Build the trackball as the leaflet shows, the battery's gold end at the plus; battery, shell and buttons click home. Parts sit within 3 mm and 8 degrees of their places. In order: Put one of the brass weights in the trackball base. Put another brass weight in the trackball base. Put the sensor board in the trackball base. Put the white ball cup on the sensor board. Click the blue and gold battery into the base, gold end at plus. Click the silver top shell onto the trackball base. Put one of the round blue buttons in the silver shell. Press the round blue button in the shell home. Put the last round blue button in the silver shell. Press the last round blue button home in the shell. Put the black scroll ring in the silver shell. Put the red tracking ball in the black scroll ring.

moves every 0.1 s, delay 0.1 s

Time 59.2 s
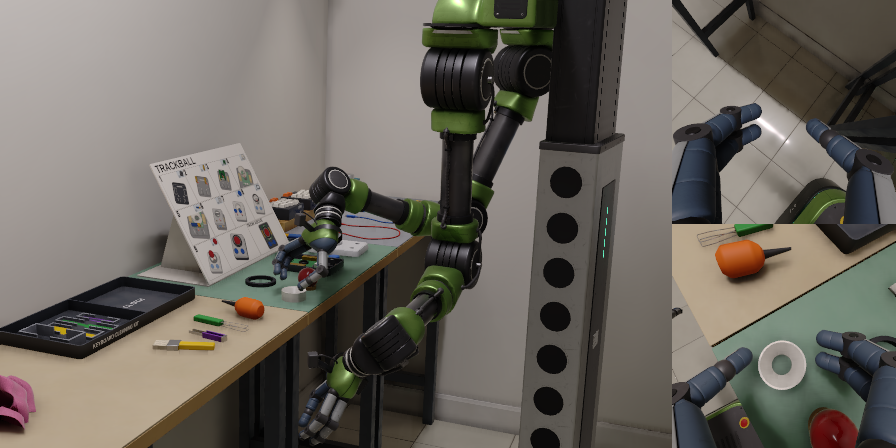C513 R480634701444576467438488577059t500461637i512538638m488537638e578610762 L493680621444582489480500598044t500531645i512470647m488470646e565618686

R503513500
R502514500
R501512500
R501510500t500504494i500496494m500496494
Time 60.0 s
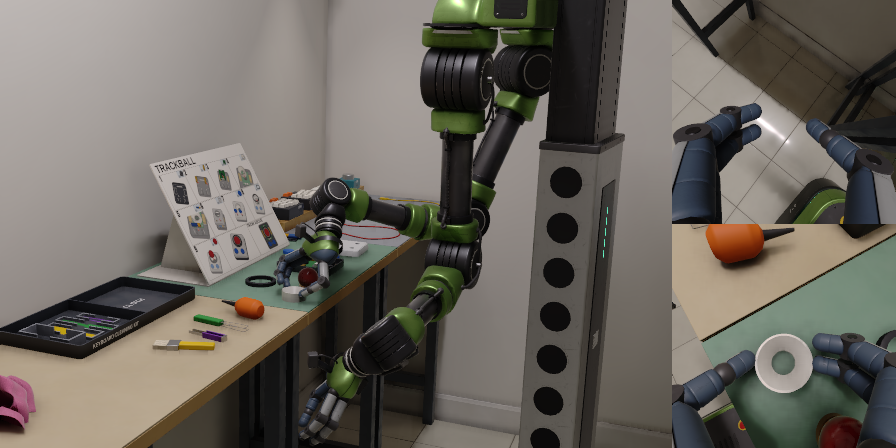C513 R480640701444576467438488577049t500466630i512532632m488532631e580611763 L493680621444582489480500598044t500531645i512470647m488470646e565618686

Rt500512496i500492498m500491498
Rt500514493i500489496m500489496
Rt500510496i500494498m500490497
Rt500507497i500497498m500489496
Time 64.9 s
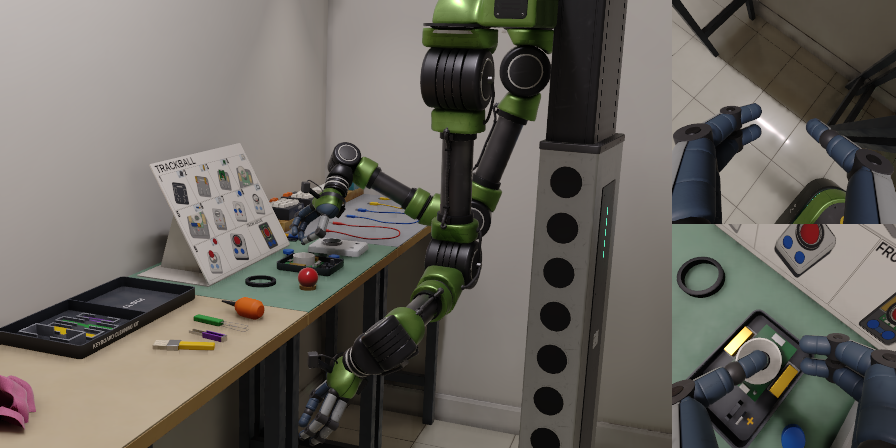C513 R481629772441579485463490593027t500477630i512521631m488522631e587614780 L493680621444582489480500598044t500531645i512470647m488470646e565618686

R498510568499516484500t500502499i500498499m500498499
R499510570499517482500t500505497i500495498m500495498
R499507570499518481500t500498502i500500501m500500501
R498505571498519480500t500498502m500501501
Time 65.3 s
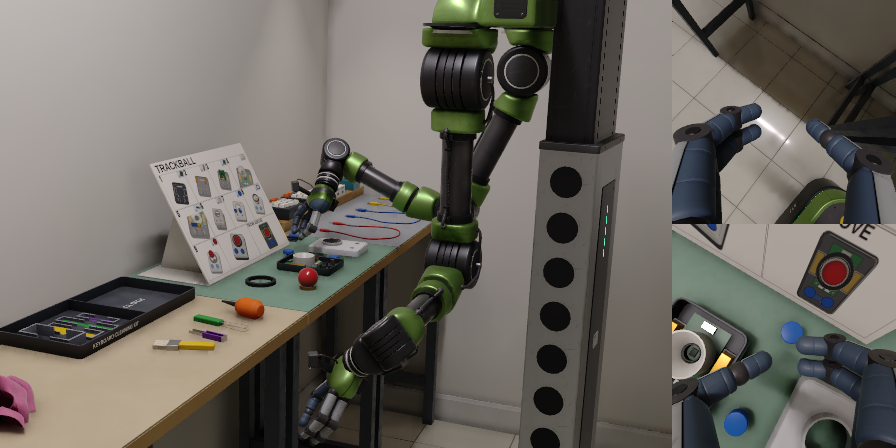C513 R480633794454589493478497598019t500482627i512518629m488518629e579611787 L493680621444582489480500598044t500531645i512470647m488470646e565618686

R497502571498520479500
R495500570498521478500
R493498566499521478500
R491496559499521478500
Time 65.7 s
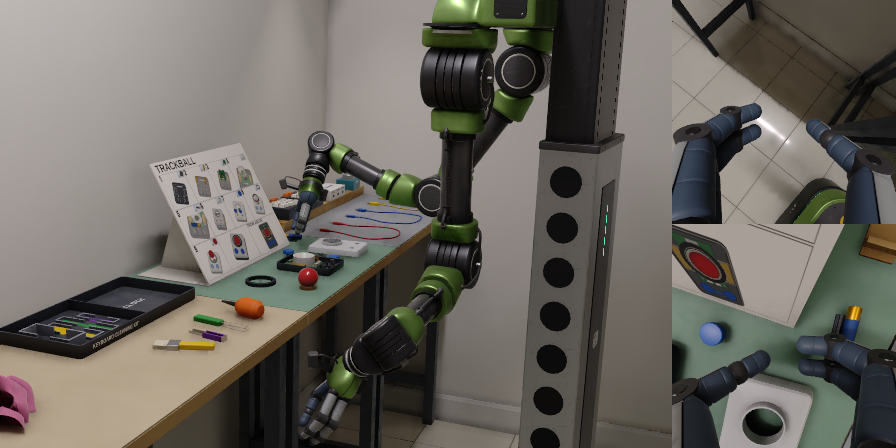C513 R478634817476597498500502600023t500479629i512519630m488520630e568604797 L493680621444582489480500598044t500531645i512470647m488470646e565618686

R491497546499519481500
R491500532499516484500
R494504518500511489500
R496506508
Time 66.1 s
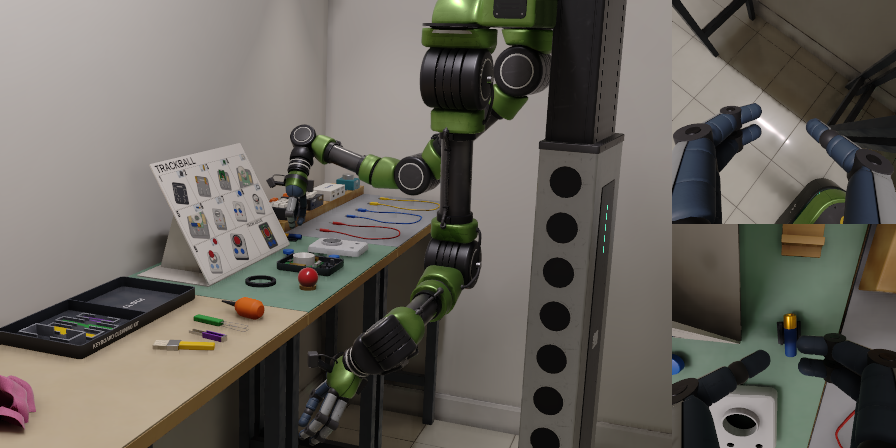C513 R475634831497600500520501598023t500479629i512519630m488520630e556592807 L493680621444582489480500598044t500531645i512470647m488470646e565618686

hold
hold
R500501500500500500500
hold
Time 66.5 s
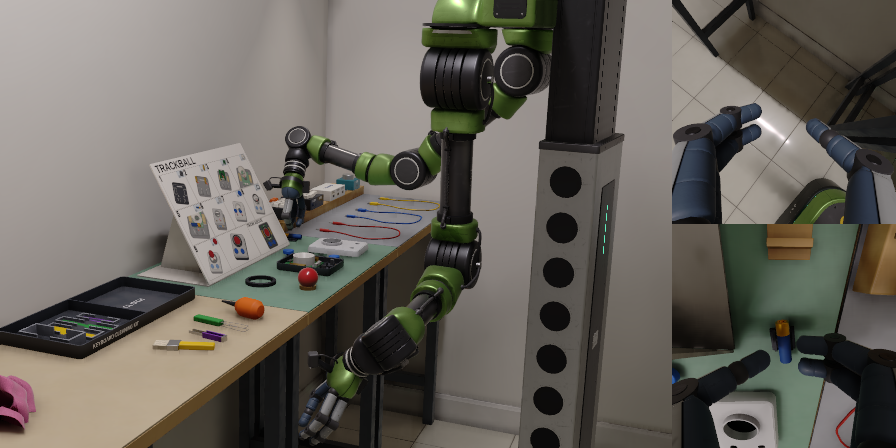C513 R474636833500600500524500597023t500479629i512519630m488520630e554589808 L493680621444582489480500598044t500531645i512470647m488470646e565618686

hold
R501499500
hold
R503503499
R504508498
R504512498
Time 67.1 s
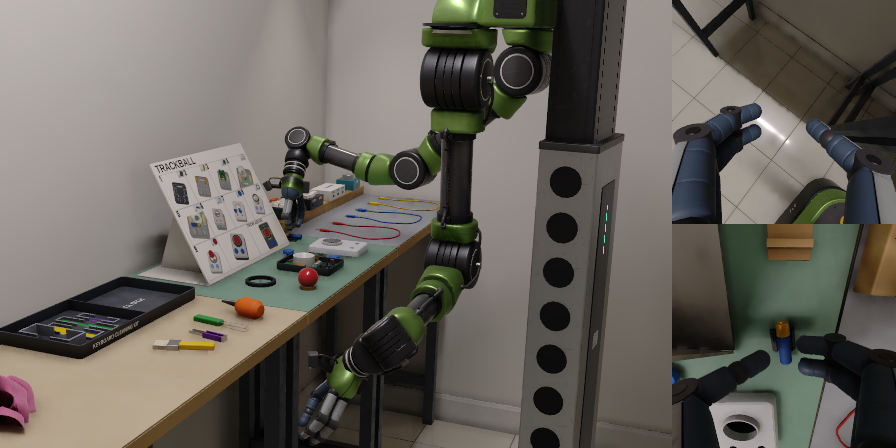C513 R474636833500600500524500597023t500479629i512519630m488520630e554589808 L493680621444582489480500598044t500531645i512470647m488470646e565618686

R503514499
R502512499
R502510500t500504500i500496500m500496500
R502506500499500501500t500505500i500495500m500495500
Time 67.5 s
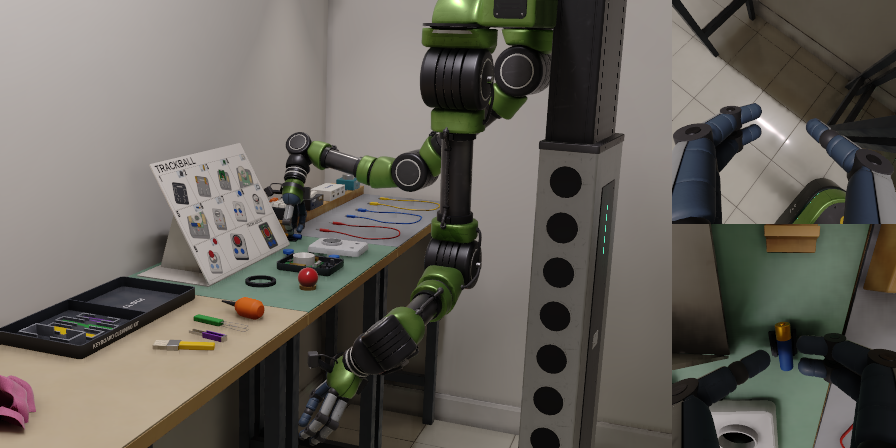C513 R475640832500600500524500597023t500479629i512519630m488520630e555590808 L493680621444582489480500598044t500531645i512470647m488470646e565618686

Rt500505500i500495500m500495500
R501501500t500505500i500495500m500495500
Rt500505500i500495500m500495500
Rt500505500i500495500m500495500
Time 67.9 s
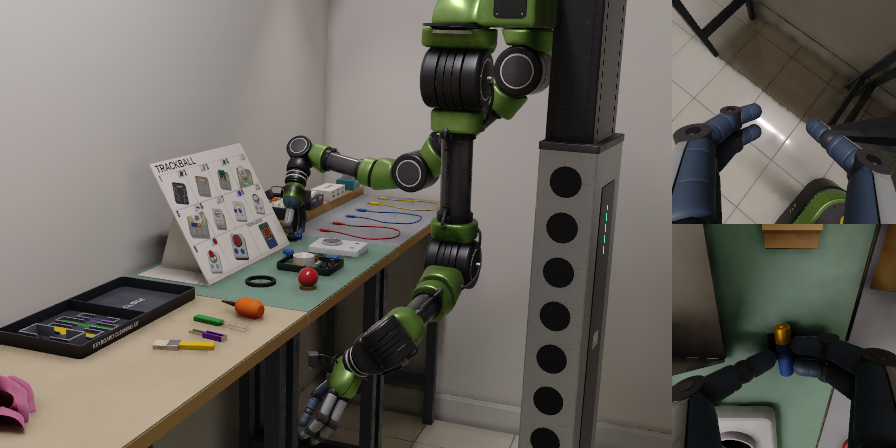C513 R475642832500600499524501597012t500485629i512514630m488514630e555590808 L493680621444582489480500598044t500531645i512470647m488470646e565618686

Rt500501500i500499500m500499500
Rt500505497i500497498m500497498
Rt500509493i500494496m500494496
Rt500512491i500491495m500491495
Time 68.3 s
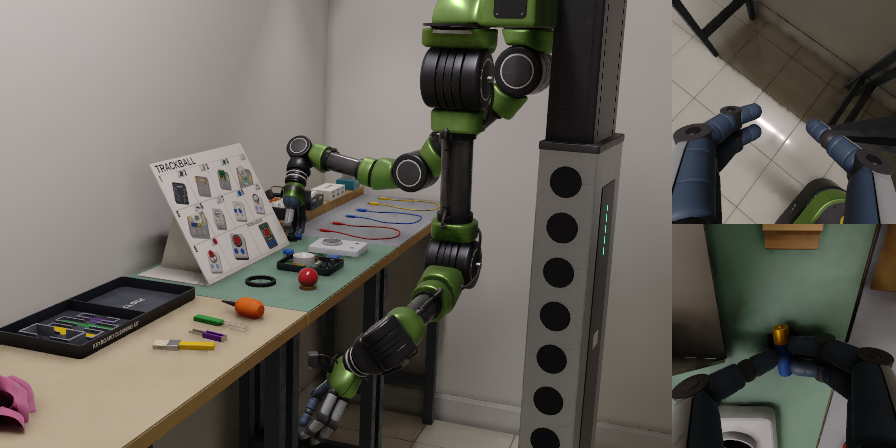C513 R475642832500600499524501597008t500487630i512512631m488512631e555590808 L493680621444582489480500598044t500531645i512470647m488470646e565618686

Rm500491495
R501495499t500510494i500490494m500490494
R501487499t500509496
R501482499502496506500
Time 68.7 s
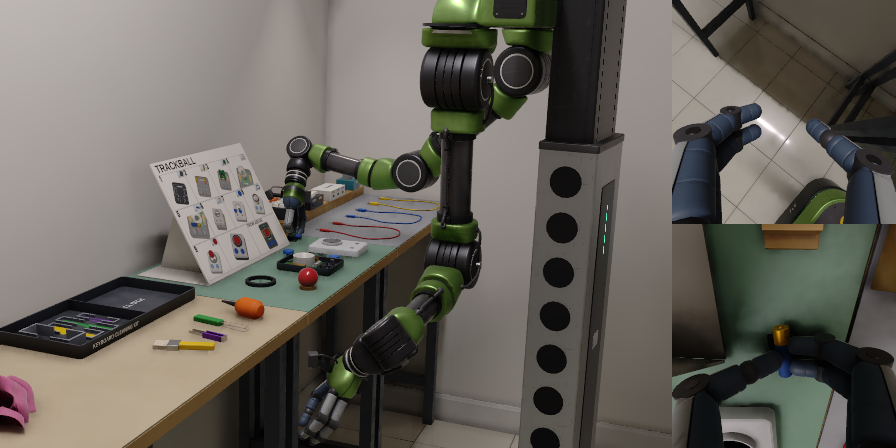C513 R475642832500600499524501597005t500490627i512512631m488512630e555590808 L493680621444582489480500598044t500531645i512470647m488470646e565618686

R502482499505490514500
R504486498509483522500
R505489497513478526500
R506491496517474527500
